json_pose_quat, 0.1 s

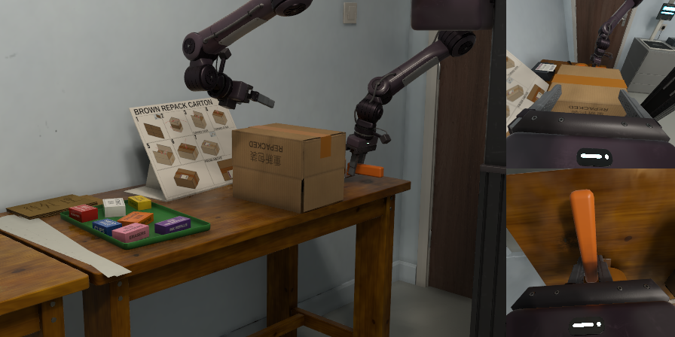R 433 -250 38, 23 -3 -97, 19 98 1, 22. L 533 198 302, -16 -92 -37, -98 18 0, 110. Base. Camera -505 1778 520, 54 -82 -21, -84 -55 0
{"right": {"position": [0.433, -0.250, 0.038], "rotation": [0.118, 0.094, 0.989, -0.005], "gripper": 0.022}, "left": {"position": [0.533, 0.198, 0.302], "rotation": [0.431, 0.531, -0.634, 0.361], "gripper": 0.110}, "base": [0.000, 0.000, 0.000]}

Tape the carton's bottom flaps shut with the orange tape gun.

{"right": {"position": [0.432, -0.251, 0.025], "rotation": [0.125, 0.092, 0.988, -0.011], "gripper": 0.000}, "left": {"position": [0.532, 0.199, 0.303], "rotation": [0.432, 0.530, -0.636, 0.359]}}
